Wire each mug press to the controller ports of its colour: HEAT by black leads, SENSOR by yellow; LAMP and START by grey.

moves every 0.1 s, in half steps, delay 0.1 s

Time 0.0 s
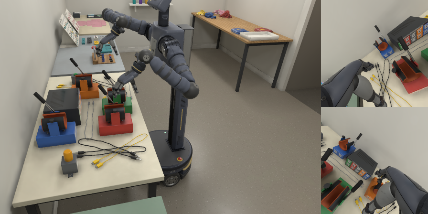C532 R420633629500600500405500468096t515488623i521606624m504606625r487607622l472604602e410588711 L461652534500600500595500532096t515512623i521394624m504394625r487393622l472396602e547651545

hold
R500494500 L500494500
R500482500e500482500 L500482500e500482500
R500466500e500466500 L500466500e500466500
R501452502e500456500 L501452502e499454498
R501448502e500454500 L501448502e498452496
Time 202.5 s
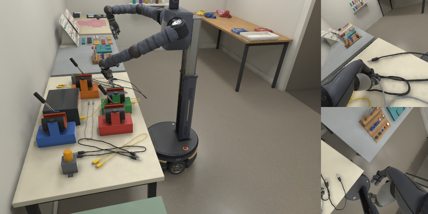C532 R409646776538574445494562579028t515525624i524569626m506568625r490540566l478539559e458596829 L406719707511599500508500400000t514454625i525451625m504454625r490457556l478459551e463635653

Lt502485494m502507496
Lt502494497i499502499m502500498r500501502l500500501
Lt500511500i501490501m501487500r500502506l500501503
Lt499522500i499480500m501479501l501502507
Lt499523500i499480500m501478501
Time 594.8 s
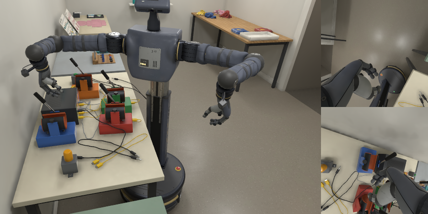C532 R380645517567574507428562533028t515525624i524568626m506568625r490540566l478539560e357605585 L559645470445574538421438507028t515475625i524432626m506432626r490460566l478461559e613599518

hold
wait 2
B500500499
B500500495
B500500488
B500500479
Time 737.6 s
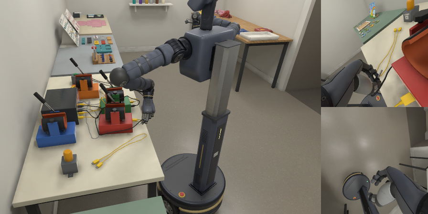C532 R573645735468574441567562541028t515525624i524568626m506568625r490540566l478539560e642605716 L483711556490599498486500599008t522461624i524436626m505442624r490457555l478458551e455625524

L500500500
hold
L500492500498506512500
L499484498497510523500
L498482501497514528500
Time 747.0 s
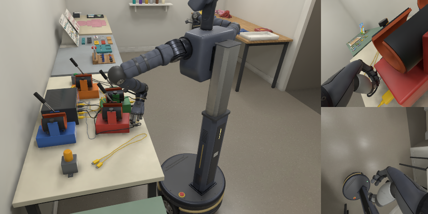C532 R574645735468574441567562541028t515525624i524568626m506568625r490540566l478539560e642605716 L467716557488598486510515598000t519457623i523447624m506441625r490457555l478458551e450627534

Lt499490496i499503499m500507497r500500502l501501501
L497504499t499495498i500501500m500505498l501501501
Lt498500500i501499501m500503499r500501502l501501502
L499504498r500501503l501501503
hold
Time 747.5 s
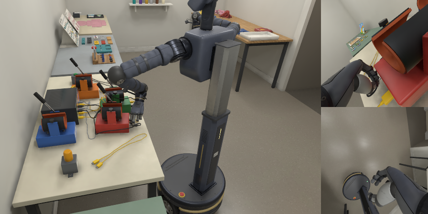C532 R574645735468574441567562541028t515525624i524568626m506568625r490540566l478539560e642605716 L466716557488598486510515598000t517457623i523445624m506440625r490458558l478459553e450627534

hold
Lt499498499r500500502l500500501
L502502499t499501500i500499500m500501500l500500501
Lt498508501i500494500m500497500r500501503l500500502
L504500498502498499500t498515502i500489501m500493501r500502503
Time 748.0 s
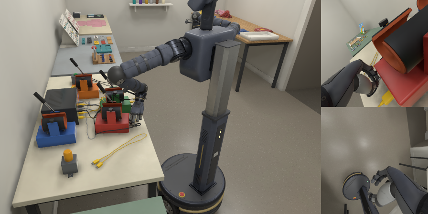C532 R574645735468574441567562541028t515525624i524568626m506568625r490540566l478539560e642605716 L466716557488598486510515598000t517458623i523444625m506440625r490459562l478460556e450627533

L508498499509488505500t498516502i500489501m500492501r500502503l500500502
L513498499516478513500r500500502
L516498497520474515500r500500502l500500502
L517500499518476516500r500499501
L511500500511484510500l500501501
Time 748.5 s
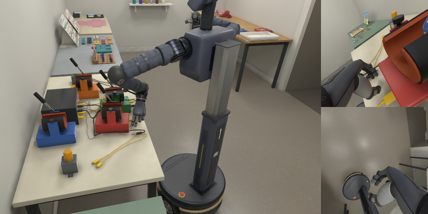C532 R573645735468574441567562541028t515525624i524568626m506568625r490540566l478539560e642605716 L469716558479598496491502600027t515474625i523432626m506432626r490460566l478460559e451625530

hold
hold
Ll501500501
hold
L504496498
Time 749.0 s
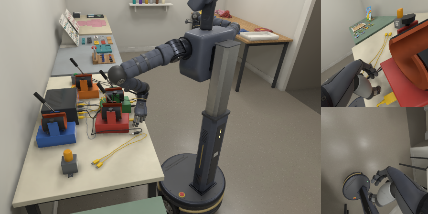C532 R573645735468574441567562541028t515525624i524568626m506568625r490540566l478539560e642605716 L469716558478597497489500599027t515475625i523432626m506432626r490460566l479461559e452624529

L514484498500498496500
L526478495500498491500
L535478485502496490500
L539482474502494490500
L538488466500494491500
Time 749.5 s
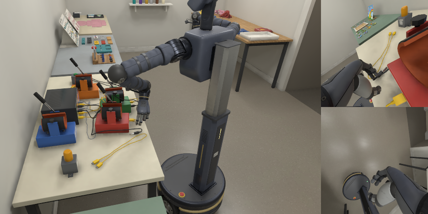C532 R573645735468574441567562541028t515525624i524568626m506568625r490540566l478539560e642605716 L476712555483599498486500599027t515475625i523432626m506432626r490460566l479461560e452622527

L533492466500496491500
L527494471501496493500
L518496481502496495500
L509498492
hold
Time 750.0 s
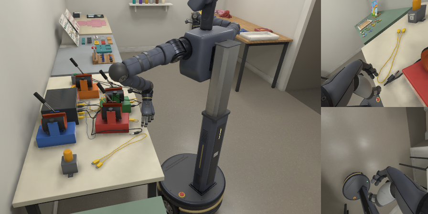C532 R573645735468574441567562541028t515525624i524568626m506568625r490540566l478539560e642605716 L483710548490599499482499598027t515475625i523432626m506432626r490460566l479461560e455617521

hold
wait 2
L486510497502492504500
L472520495503484507500
L461530495502478510500
L461534495503474512500
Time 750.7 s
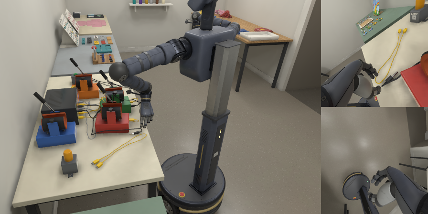C532 R574645735468574441567562541028t515525624i524568626m506568625r490540566l478539560e642605716 L480712548487599499477498597027t515475625i523432626m506432626r490460566l479461560e455616520

L470536496504478509500
L481534497503484507500
L493528499
L500522500
L502520499
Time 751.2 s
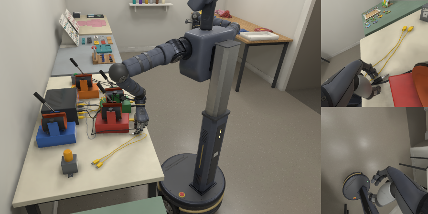C532 R573645735468574441567562541028t515525624i524568626m506568625r490540566l478539560e642605716 L473721547480598498461494592027t515475625i523432626m506432626r490460566l479461560e455618522

L499516498t500494500i500505500m500505500
L499510498t500493500i500506500m500506500
L498508501i500506500
Lt500494500i500506500m500501500
Lt500494500i500506500
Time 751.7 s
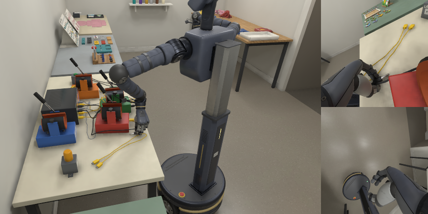C532 R574645735468574441567562541028t515525624i524568626m506568625r490540566l478539560e642605716 L473724546480598497461494592017t515469625i524438626m506436625r490460566l479461560e454620523

L496506506t500494500i500506500m500499500
Lt501493498i499504499m500504500l500500499
Lt502484495i498509497m500509498r500500498l500500498
Lt503476491i497514495m499514496r500500497l500500497
Lt503476490i498515494m499513495r500500497
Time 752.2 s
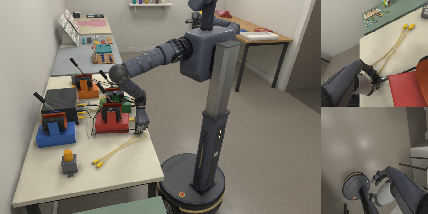C532 R574645735468574441567562541028t515525624i524568626m506568625r490540566l478539560e642605716 L473724546480598497461494592011t514465625i524440626m506437625r490460565l479460559e454620523

Lr500500497l501500497
Lr500500497
Lr500500497l501499498
L500504504r500500497l500500498
L505494507500502500500
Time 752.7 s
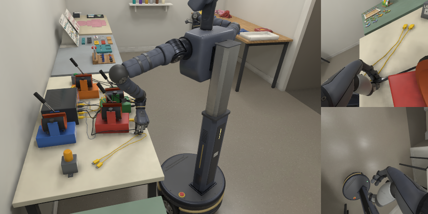C532 R574645735468574441567562541028t515525624i524568626m506568625r490540566l478539560e642605716 L473724546480598498461494592009t514464625i525442626m506439625r490460561l479460555e454620523

L513482510498504501500r500499497l500500498
L519474514496506502500
L521472517494508502500
L516476521494516502500r499499499l500499499
L511484521495526504500e491522526
